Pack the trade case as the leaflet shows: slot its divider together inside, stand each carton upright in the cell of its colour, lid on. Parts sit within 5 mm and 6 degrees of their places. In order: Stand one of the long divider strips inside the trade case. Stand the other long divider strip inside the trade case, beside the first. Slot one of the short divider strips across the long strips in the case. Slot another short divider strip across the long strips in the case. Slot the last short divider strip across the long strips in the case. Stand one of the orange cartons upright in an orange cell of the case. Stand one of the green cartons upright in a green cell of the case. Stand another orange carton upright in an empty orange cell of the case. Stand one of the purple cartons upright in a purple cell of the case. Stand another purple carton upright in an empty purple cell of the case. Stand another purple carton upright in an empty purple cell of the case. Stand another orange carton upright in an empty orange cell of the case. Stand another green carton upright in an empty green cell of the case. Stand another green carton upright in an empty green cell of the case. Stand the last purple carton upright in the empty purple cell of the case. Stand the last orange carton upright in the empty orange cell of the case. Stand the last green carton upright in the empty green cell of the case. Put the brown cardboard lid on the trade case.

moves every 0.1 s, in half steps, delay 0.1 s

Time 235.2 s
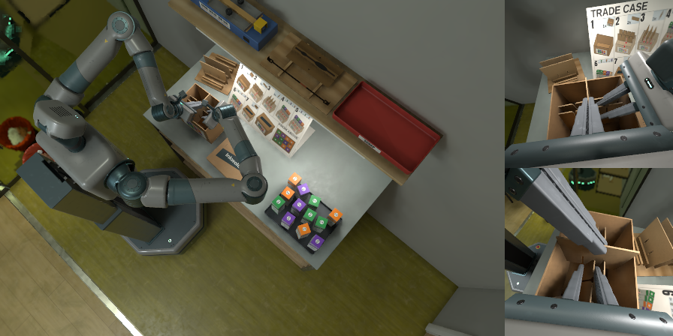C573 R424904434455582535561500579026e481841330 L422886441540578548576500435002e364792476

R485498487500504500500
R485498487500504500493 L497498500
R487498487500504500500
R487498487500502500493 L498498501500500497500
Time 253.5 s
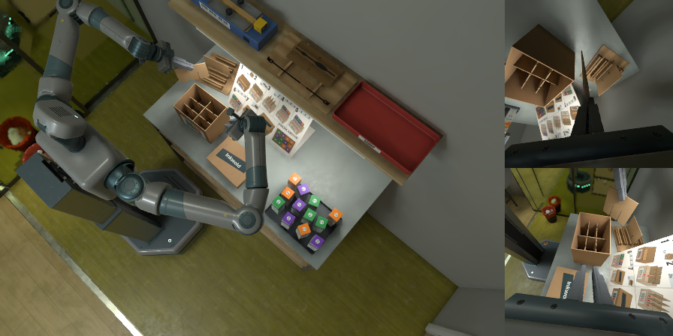C573 R456868408456582537565500576016e478825299 L413867478560578514478500598002e300812515

L495408428500458500500e592408459
L495436408500458500500e614418448
L495464395500458500500
L496496400500462500500
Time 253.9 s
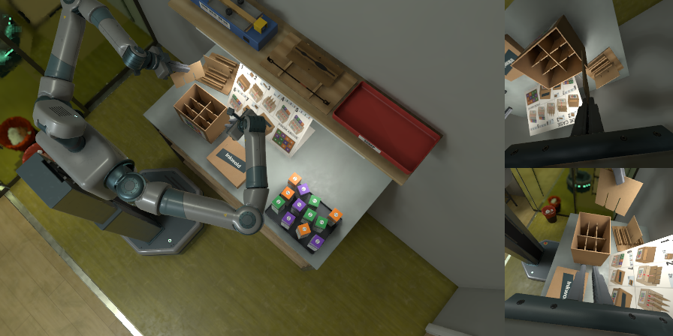C573 R456868408456582537565500576016e478825299 L413852465555578529454500589002e315795508

L497526411500468500500e622470432
L497542437498476501500e593484444
L495542464498486501500
L495530484500492500500
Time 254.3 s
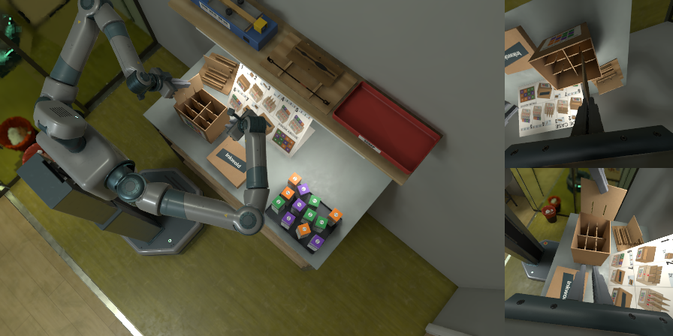C573 R456868408456582537565500576016e478825299 L413857450548579539438499578002e337788496

hold
L496504498499500498500
hold
hold
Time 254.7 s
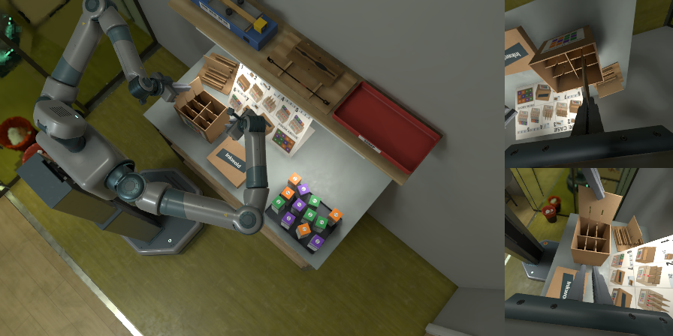C573 R456868408456582537565500576016e478825299 L413860449547579540436500577002e341789494

L497500500
L497510500
L500520500
L498530501500496500500
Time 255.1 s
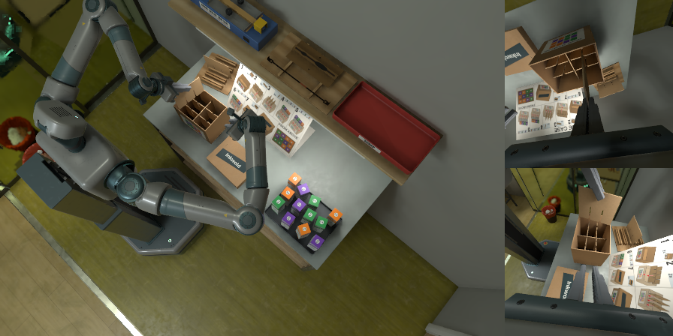C573 R456868408456582537565500576016e478825299 L413861449548579539436500577002e341790495

L497534500500490500500
L496538501500480500500
L496542501500472500500
L496540501500476500500
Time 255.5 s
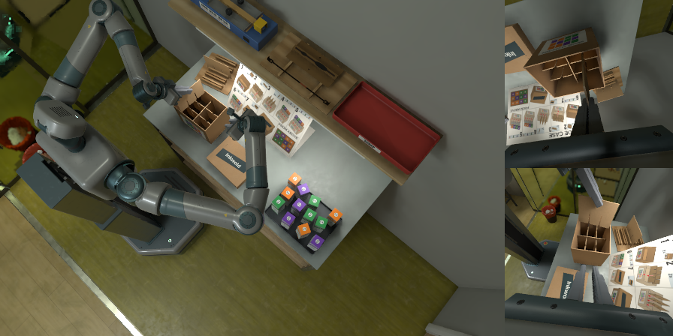C573 R456868408456582537565500576016e478825299 L413868449544579543430500572002e345794494

L496534501502486499500
L496530501e515516493
L494534499500498500500e512520499
L496540498
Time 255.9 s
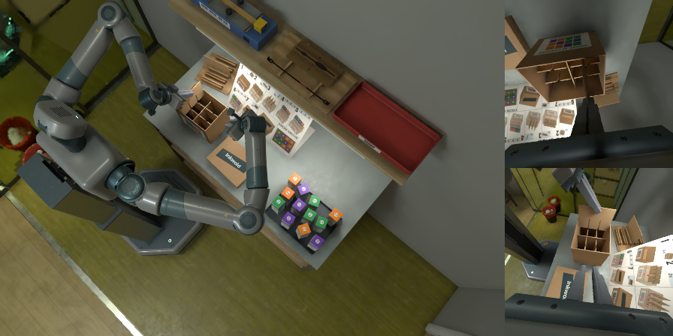C573 R456868408456582537565500576016e478825299 L413874449540578547424500565002e351798491

L496548498
L497556500
L497560500
L496554501
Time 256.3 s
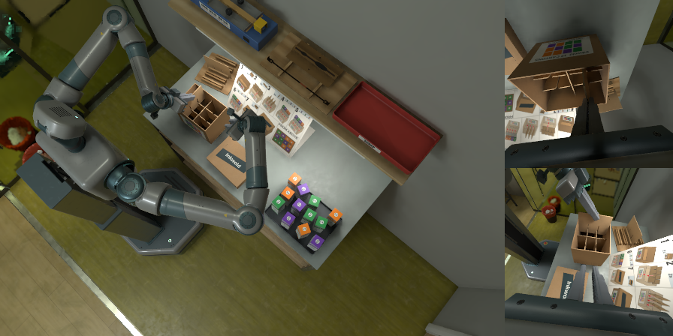C573 R456868408456582537565500576016e478825299 L413883449540579547424500565002e353804491

L494544499
L496536498e507526500
L496536498e506524501
L497542500e506530501
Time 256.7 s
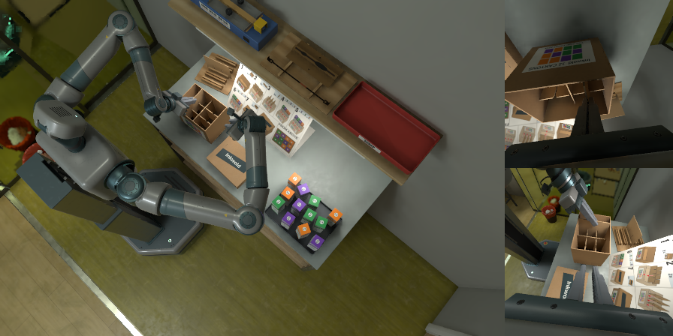C573 R456868408456582537565500576016e478825299 L413891449540578547424500565002e355811491

L497550500e507536500
L498554501
L497550500
L496540501
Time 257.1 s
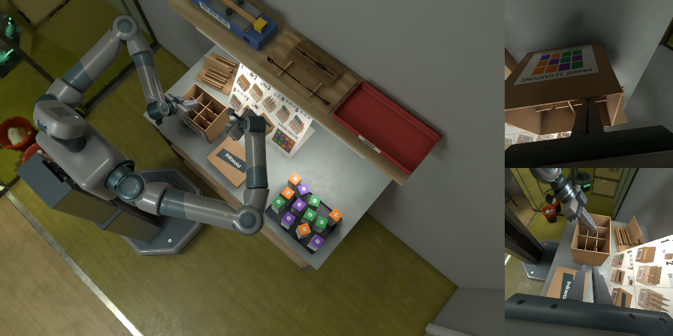C573 R456868408456582537565500576016e478825299 L413900449540578548424500565002e357816491

L496528501
L496516501
hold
hold
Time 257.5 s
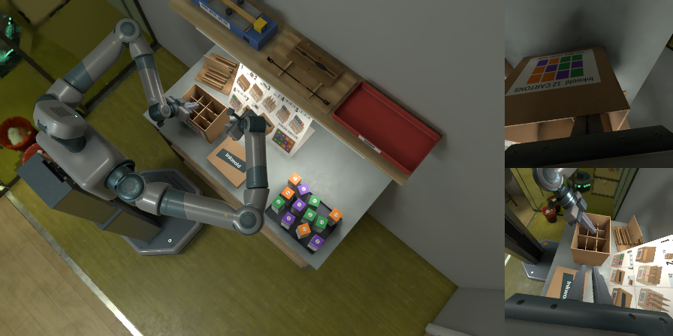C573 R456868408456582537565500576016e478825299 L413905449540579547424500565002e357821491

L496502498500500500514
hold
L497500500
hold
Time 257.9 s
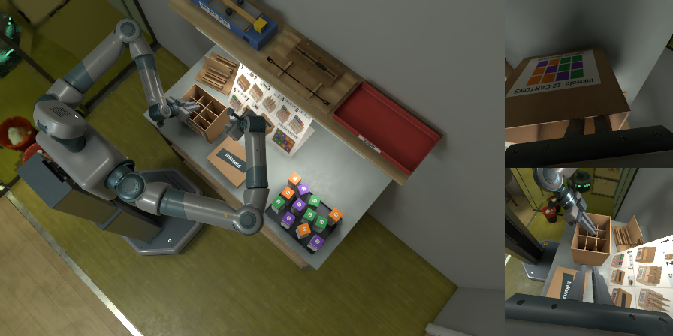C573 R456868408456582537565500576016e478825299 L412905449540579547424500565016e357822491

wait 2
L497478500
L497456500
L497426500e490444503
L497408500e485430504
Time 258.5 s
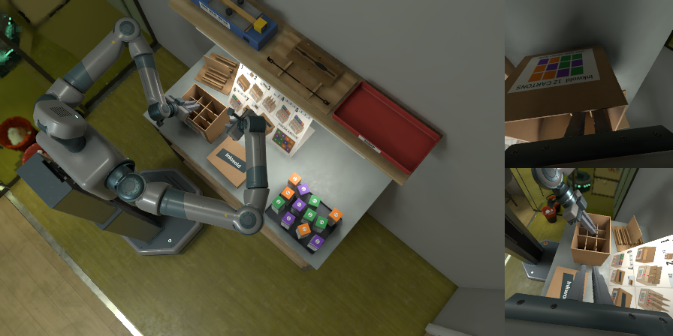C573 R456868408456582537565500576016e478825299 L412902449540579547424500565016e357819491

L498396501e480420503
L502396506500504500500e472424504
L513406523500512500500
L526420543500524500503
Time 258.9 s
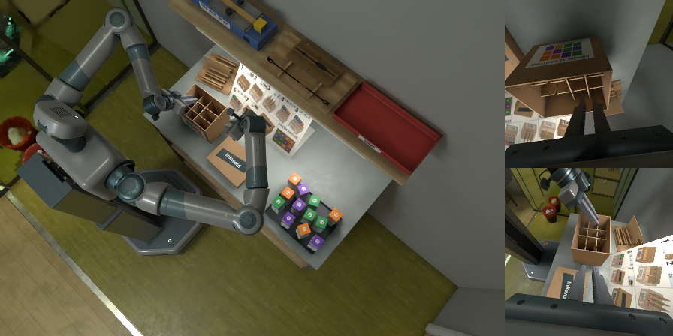C573 R456868408456582537565500576016e478825299 L413885449540579547424500565016e353806492

L538448566500536500500
L549478583500546500500e396500562
L551516589500552500500
L550546588500554497503
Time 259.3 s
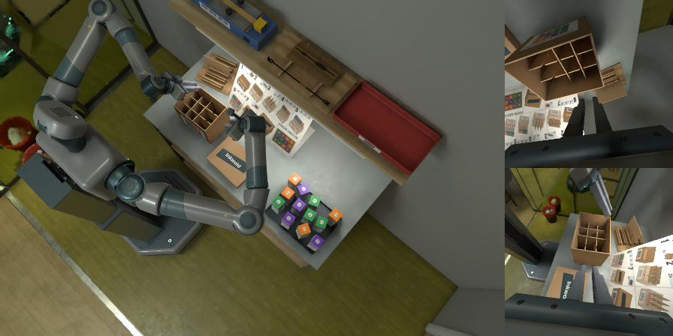C573 R456868408456582537565500576016e478825299 L419874460548579538439500579019e338800500

L541574577500556497500
L534588570500556497500e428566541
L527580565500556500500e439546529
L522560564500556500500e453524518
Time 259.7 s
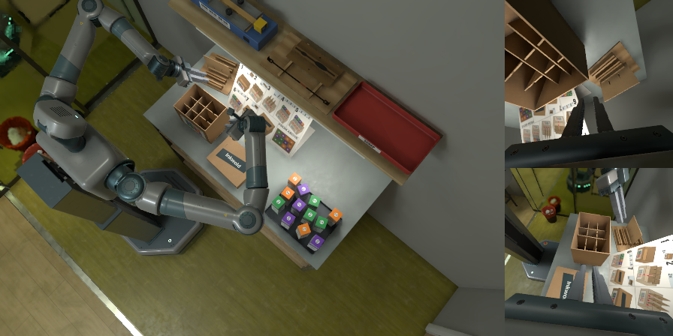C573 R456868408456582537565500576016e478825299 L428886474558579519469500595022e322810510

L518536559500552500500e467500510
L516516556499546498500e486476501
L516502553500542497500e498476497
L516494551500538497500e500500500
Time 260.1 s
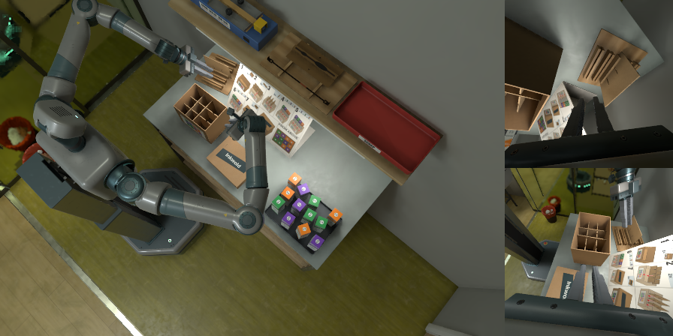C573 R456868408456582537565500576016e478825299 L432894485561579499501500600022e315811512

L515492549502536499500e495538506
L514492547502536499500e496574511
L513492553502542499500e506592508
L511492557500544500500
